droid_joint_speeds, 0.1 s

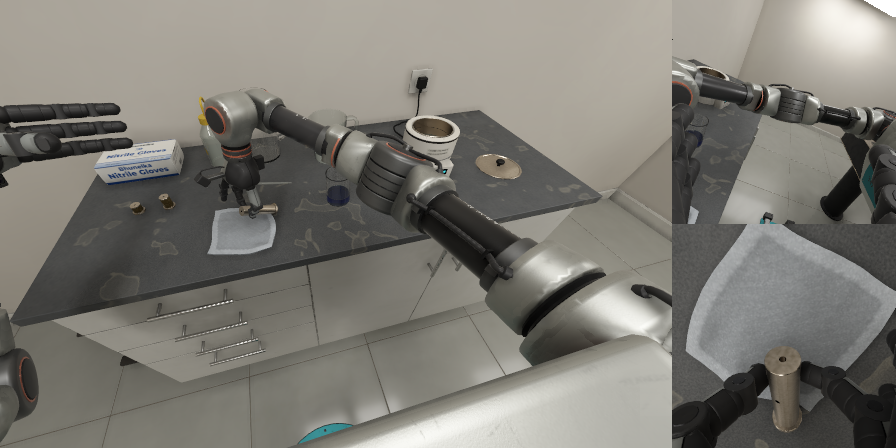R joints 80 -6 -67 42 -108 96 -166, 634 80 960, -6 11 -99, 86 51 0, 18, tips 0 -19 145, 23 82 143, 0 17 147, -23 81 143. L joints 42 30 2 103 -64 87 -105, 476 199 1264, 3 -100 -7, -94 -5 35, 126, tips 0 76 145, 23 -74 147, 0 -74 147, -23 -74 147. Torso joints 688. Camera 127 -20 1417, 65 -17 -74, -25 -97 0

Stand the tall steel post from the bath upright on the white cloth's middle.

[-0.03, 0.16, 0.21, 0.06, 0.17, -0.08, 0.25, 0.97, 0.000, 0.000, 0.000, 0.000, 0.000, 0.000, 0.000, 0.000, 0.000, 0.000, 0.000, 0.000, 0.00, 0.00, 0.00, 0.00, 0.00, 0.00, 0.00, 0.00, 0.000, 0.000, 0.000, 0.000, 0.000, 0.000, 0.000, 0.000, 0.000, 0.000, 0.000, 0.000, 0.000]
